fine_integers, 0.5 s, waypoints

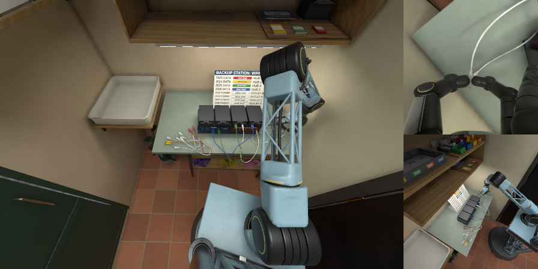R 736 -186 77, 3 1 -100, 31 95 2, 2, tips 0 -14 158, 30 121 160, 0 11 160, -30 126 155. Base. Camera 8 224 897, 53 16 -83, 28 -96 0
73565,-18569,7655,4970,30760,196,217,0,-1416,15751,3034,12097,16026,0,1132,15985,-3034,12622,15528,0,0,0

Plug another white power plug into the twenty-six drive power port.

69457,-16911,26062,5828,28455,1781,0,0,406,14556,3034,12573,15576,0,-1697,13870,-3034,12581,15545,2,0,1
